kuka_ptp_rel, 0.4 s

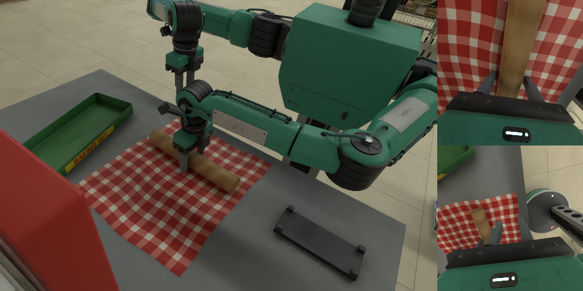R joints 97 87 -78 138 -76 102 -33, 345 -376 145, -1 0 -100, -100 8 1, 35. L joints 84 -16 -89 73 84 -91 -6, 476 -250 21, 0 0 -100, -100 9 0, 64. Torso joints 506. Camera 945 54 596, -66 -32 -67, -51 85 10

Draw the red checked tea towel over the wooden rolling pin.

R: PTP_REL {A1 -3.20, A2 -0.68, A3 -1.97, A4 1.52, A5 -3.85, A6 -3.54, A7 1.45}
L: PTP_REL {A1 3.46, A2 0.73, A3 4.04, A4 2.28, A5 2.47, A6 -4.02, A7 1.39}
